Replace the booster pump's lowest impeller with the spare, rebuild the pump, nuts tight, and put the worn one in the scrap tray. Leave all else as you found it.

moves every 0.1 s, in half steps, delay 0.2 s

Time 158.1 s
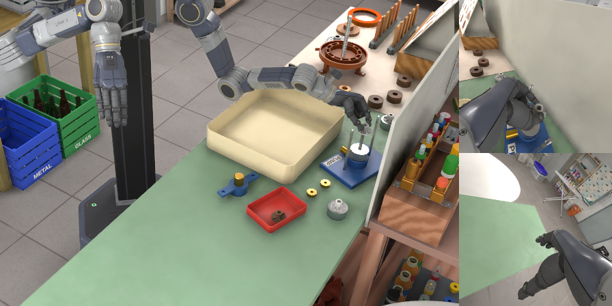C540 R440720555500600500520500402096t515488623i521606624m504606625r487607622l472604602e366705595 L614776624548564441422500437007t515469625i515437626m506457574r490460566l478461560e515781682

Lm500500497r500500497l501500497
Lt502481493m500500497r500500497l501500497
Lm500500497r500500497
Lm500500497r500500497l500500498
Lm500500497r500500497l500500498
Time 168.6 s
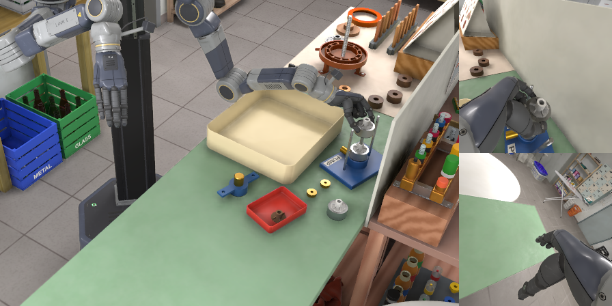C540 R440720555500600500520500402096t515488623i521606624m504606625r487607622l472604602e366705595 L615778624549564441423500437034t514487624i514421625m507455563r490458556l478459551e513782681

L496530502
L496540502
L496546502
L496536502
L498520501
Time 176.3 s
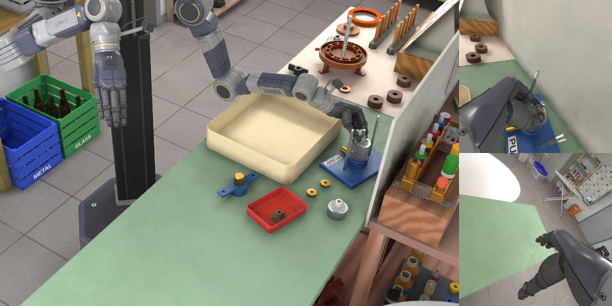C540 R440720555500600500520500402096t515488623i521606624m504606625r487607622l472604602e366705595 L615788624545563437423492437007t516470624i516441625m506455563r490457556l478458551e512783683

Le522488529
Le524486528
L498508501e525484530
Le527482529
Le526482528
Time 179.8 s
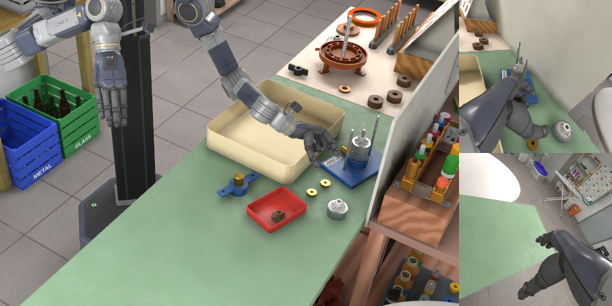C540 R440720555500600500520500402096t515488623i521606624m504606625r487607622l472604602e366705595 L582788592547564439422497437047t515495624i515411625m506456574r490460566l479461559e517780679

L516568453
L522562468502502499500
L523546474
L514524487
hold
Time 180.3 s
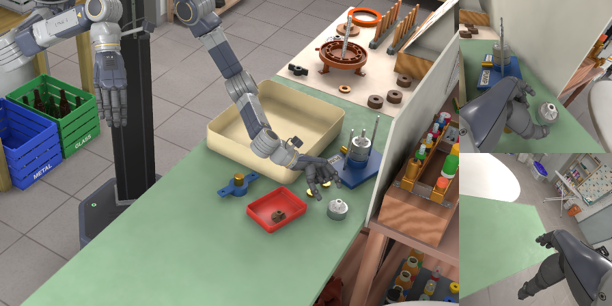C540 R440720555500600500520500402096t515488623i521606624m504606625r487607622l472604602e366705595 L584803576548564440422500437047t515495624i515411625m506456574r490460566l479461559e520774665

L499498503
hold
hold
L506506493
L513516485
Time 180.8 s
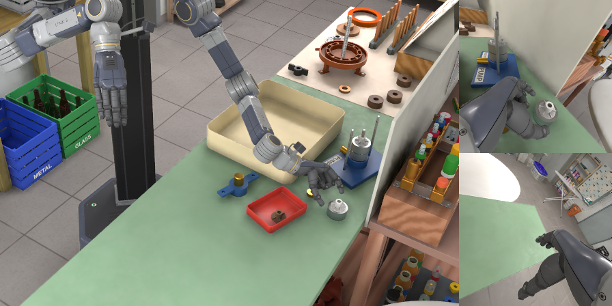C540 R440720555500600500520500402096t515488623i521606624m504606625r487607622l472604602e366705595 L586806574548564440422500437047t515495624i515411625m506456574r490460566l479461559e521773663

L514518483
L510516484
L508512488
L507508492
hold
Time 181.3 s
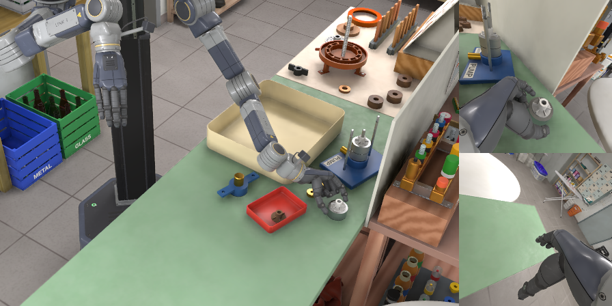C540 R440720555500600500520500402096t515488623i521606624m504606625r487607622l472604602e366705595 L590811570548564440422500437047t515495624i515411625m506456574r490460566l479461559e521770658

hold
hold
Lt500495500i500506500
L498498501
Lt500495500i500506500
Lt500496500i500505500
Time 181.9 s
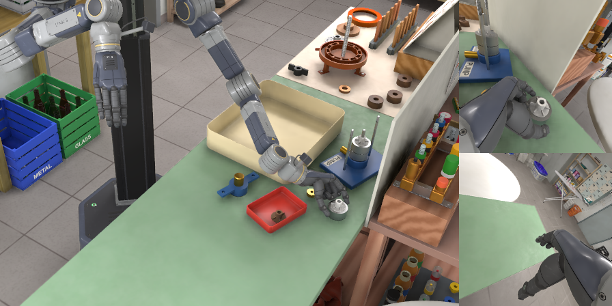C540 R440720555500600500520500402096t515488623i521606624m504606625r487607622l472604602e366705595 L591812569548564440422500437045t515494624i515412625m506456574r490460566l479461559e521769656

Lt500496500i500505500
Lt500496500i500501500
Li500504500
Lt500486499i501515499m500500498r500500498l500499499
Lt502476496i503526495m500500497r500500497l501500497
Lt502472495i503529494m500500497
L499492503t502470494i503530493m500500497r500500497l501499497
L499478503m500500497r500500497l501500497
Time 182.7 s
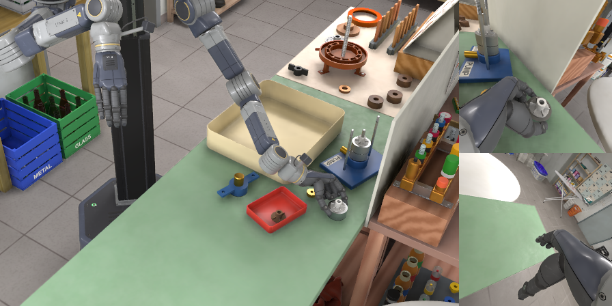C540 R440720555500600500520500402096t515488623i521606624m504606625r487607622l472604602e366705595 L591812569548564440422500437034t515487624i515420625m506456572r490459565l479461558e521768656

L494458507t503469493m500500497
L487438515m500500497r500500497l500500498
L473432532e505514535
L457436555m500500497r500499497l500499498e498528552
L457444575e486538564
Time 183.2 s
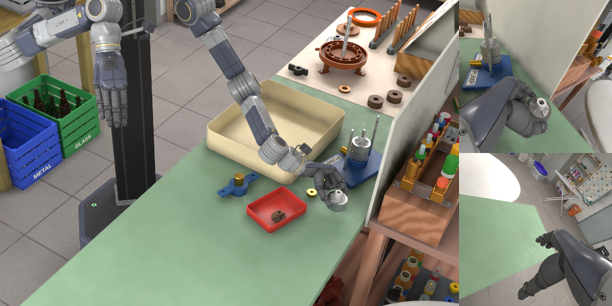C540 R440720555500600500520500402096t515488623i521606624m504606625r487607622l472604602e366705595 L590804570548565440422500437033t515487624i514421625m506456568r490460560l480461554e522770659

L470452591m500500497r500499498e476540573
L489458600e472536573
L507462605m500499498r499499498l500499499e468532568
L519462603e467526562
L526462603e467520553
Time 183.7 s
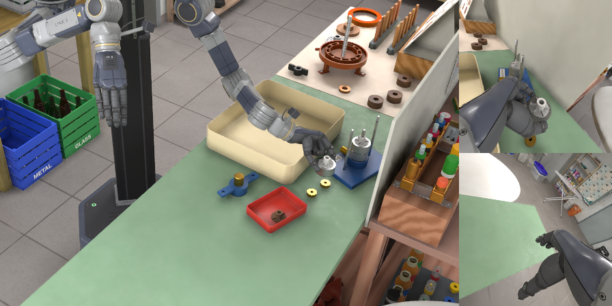C540 R440720555500600500520500402096t515488623i521606624m504606625r487607622l472604602e366705595 L582788594548564440422500437033t515487624i514421625m506456564r490459557l479460552e517780677

L527464602e466516546
L529464601e468514539
L531464600e470510531
L533464599e478506528
L534464588t502470494r500499500l500499500e493500523
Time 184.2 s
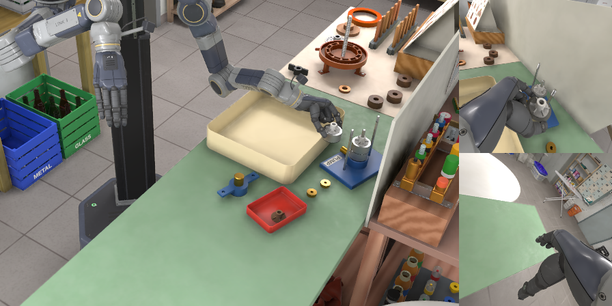C540 R440720555500600500520500402096t515488623i521606624m504606625r487607622l472604602e366705594 L590779622548564440422500437034t515487624i514421625m506455563r490458556l479459551e507785692

L536470567e510496517
L537476533
L540486497499498498500
L544494462
L552500441
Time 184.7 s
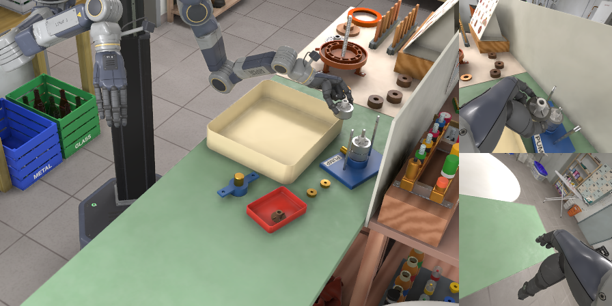C540 R440720555500600500520500402096t515488623i521606624m504606625r487607622l472604602e366705594 L599772640548564440422500437034t515487625i514421625m506455563r490457556l478458551e507785698

L548502438e563466475
L538502449e552470478
L525500469
L508498488500500500500
hold
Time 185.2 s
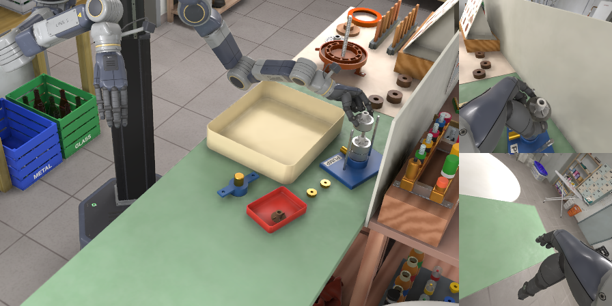C540 R441720555500600500520500402096t515488623i521606624m504606625r487607622l472604602e366705595 L613772625549564441423500437034t515487625i514421625m506455563r490457556l478458551e523777693

hold
hold
L499502503
L500508504
L498524505
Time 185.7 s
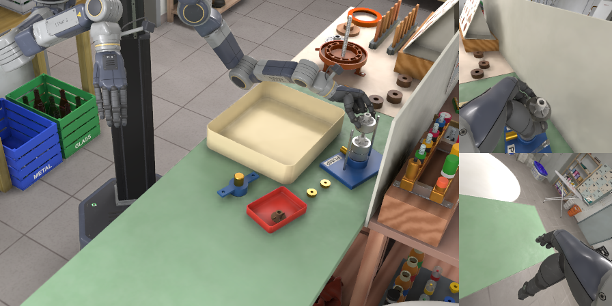C540 R440720555500600500520500402096t515488623i521606624m504606625r487607622l472604602e366705595 L614773624549564441423500437034t515487625i514421625m506455563r490457556l478458551e524776692

L497536503
L496534502
L496526502
L496524502
L496524502
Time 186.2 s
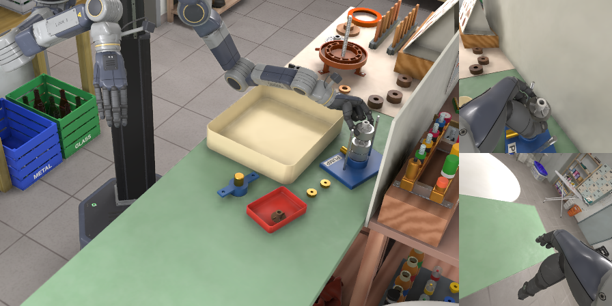C540 R440720555500600500520500402096t515488623i521606624m504606625r487607622l472604602e366705595 L615781624548564441423500437034t515487625i514421625m506455563r490457556l478458551e521779692

L497520503
L497516503
hold
hold
L498500501
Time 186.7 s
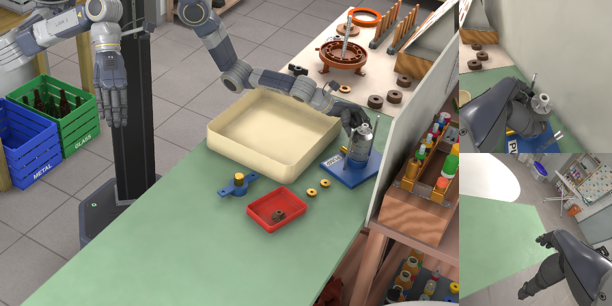C540 R440720555500600500520500402096t515488623i521606624m504606625r487607622l472604602e366705595 L614787624548564440422500437034t515487625i514421625m506455563r490457556l478458551e518781692

hold
L498502501t500477496i503522496
L498500501t500492499i501508499
Lt500501500i500499500
Lt500502500i499498500
Lt500503500i500497500
Lt500504500i500496500
L497496503t499505500i500495500m500501505r500501502l500502504
L493488508t499503500i500497500m500501506r500502506l500501503e502498508
L487480515t500501500m500500506r500501504l501502506
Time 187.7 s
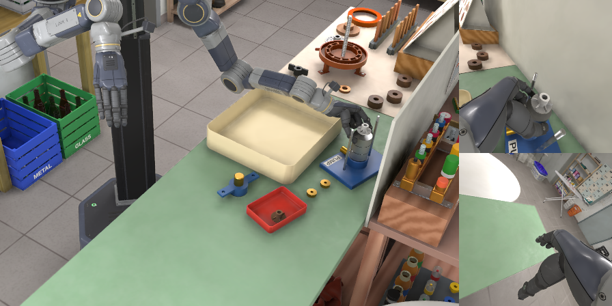C540 R440720555500600500520500402096t515488623i521606624m504606625r487607622l472604602e366705595 L614787624548564441423500437040t515491625i515417625m506455563r490457556l478458551e518781692

L483460521t500499500m500500506l500500503
L481444520m500500505r500500502l500500503
L486438513t500499500m500501504l500500502
L492444506t500499500m500500502r500500502
L496468500r500500502
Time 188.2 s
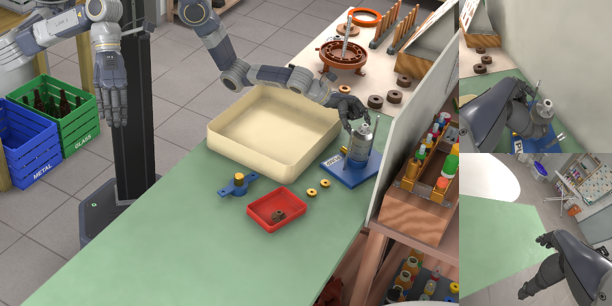C540 R440720555500600500520500402096t515488623i521606624m504606625r487607622l472604602e366705595 L611779628549564441423500437043t515493625i515414625m506456572r490459561l478460557e517781694

L498488501r500500502l501500501
Lr500500502
hold
L498500501t500497500i500504500r500501502l500501501
L504506494t500489500i500512500r500501501
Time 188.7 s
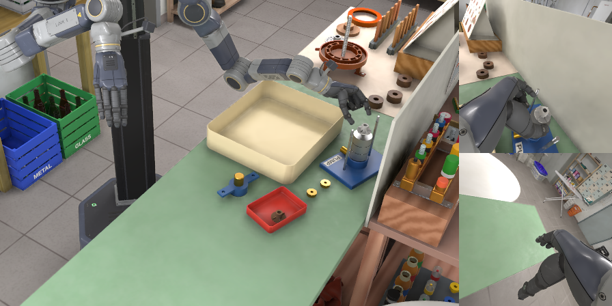C540 R440720555500600500520500402096t515488623i521606624m504606625r487607622l472604602e366705595 L611772628548564441423500437043t515493625i515414625m506456574r490459565l479460559e520779693

L508512488i500512500e511492499
L509514487t500490500i501505500
L510514489t500501500i501502500
L508510490t500495499i501509499m500500499r500500499l501500499
L506506493t500499500i500503500m500500501r500500501l501500500
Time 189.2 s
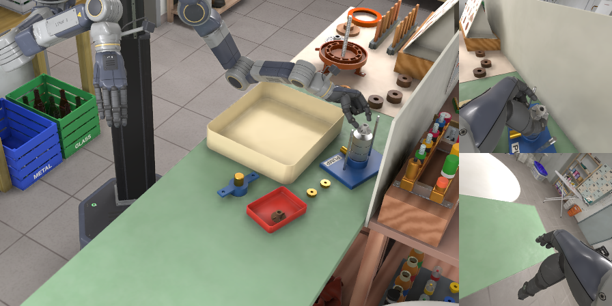C540 R440720555500600500520500402096t515488623i521606624m504606625r487607622l472604602e366705595 L613775625548564441423500437026t515481625i515425625m506456574r490460566l478461560e521778693

L501502497t500493499i500506499m500501500r500500499l500500499
L498500501t501483496i501515496m500500497r500499498l500499498
Lt500499500i500498500m499500500r500499500l500499500
Lt500504501i499494501m500500501r500500501l500500501
Lt500504502i500496502m500500502
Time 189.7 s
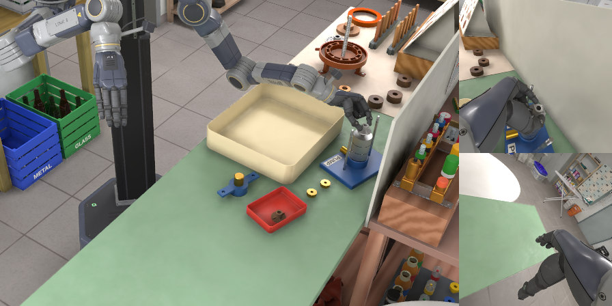C540 R440720555500600500520500402096t515488623i521606624m504606625r487607622l472604602e366705595 L614777624549564441423500437009t515471623i516438623m506457572r490459564l479461558e522778692

Lt501492499i501510499m500500499r500500499l500500499
Lt500497500i500502500m500500501r500500501l501500500
Lt499495500i499503500m500500501
Lt499498501i499502501r500500501l500500501
Li500503500
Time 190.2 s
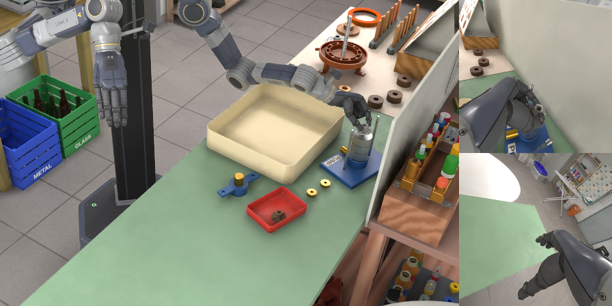C540 R440720555500600500520500402096t515488623i521606624m504606625r487607622l472604602e366705595 L614777624548564441423500437011t516472624i516435625m506457574r490460566l479461559e522778692

Li500505500
Li500502500
Lt501491498i501509498m500500499r500500499l501500499
Lt502483495i503515495m500500497r500500497l501500497
Lt502479492i503519492
Lt502480493m500500497r500500497l501500497
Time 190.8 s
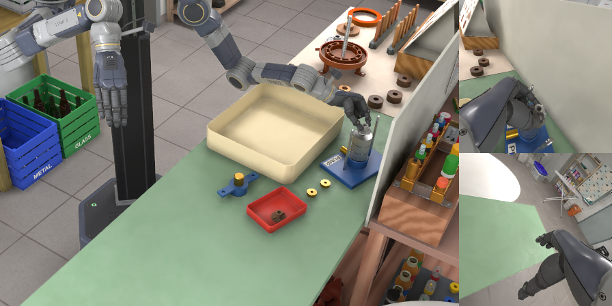C540 R440720555500600500520500402096t515488623i521606624m504606625r487607622l472604602e366705594 L614777624548564441423500437007t515469625i515439626m506457574r490460566l479461559e522778692

Lt502479493i503520493m500500497r500500497l501500497
Lm500500497r500500497
Lm500500497r500500497l500500498
Lm500500497r500500497l500500498
L499498503498500505500
